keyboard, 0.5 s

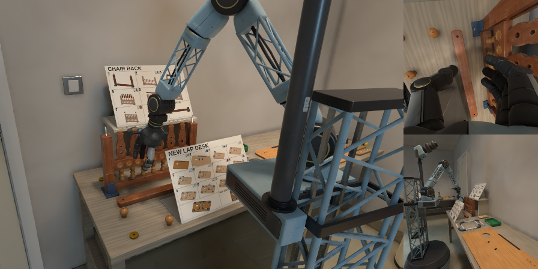R -219 537 1059, -28 95 11, -35 -21 91, 55, tips 0 -41 175, 30 37 178, 0 37 178, -30 38 178. Base. Camera 1469, 2 35 93, 100 -6 0

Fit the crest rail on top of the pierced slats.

> a17 f86 s16 k1 q10 l12 z3 thumb 0 1 0
